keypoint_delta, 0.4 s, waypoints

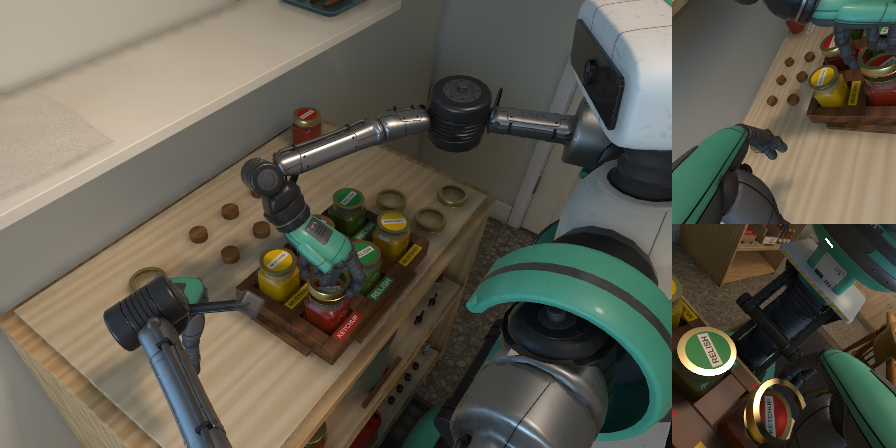R 14 664 564, 0 100 -1, 93 0 -36, 67, tips 15 7 124, 24 89 125, 6 89 125, -10 43 56, -22 41 51. L -173 623 419, 0 100 0, 15 0 -99, 90, tips 15 6 124, 24 -99 126, 6 -99 126, -10 -40 66, -22 -39 59. Base. Camera 812, 3 69 72, 100 -4 0

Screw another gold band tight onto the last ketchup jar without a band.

R499518499513499495485499506t501527497i499486500m500488499r500500500l501499501 L500500500500500504501500496t500500500i500500500m500500500r500500500l501500499
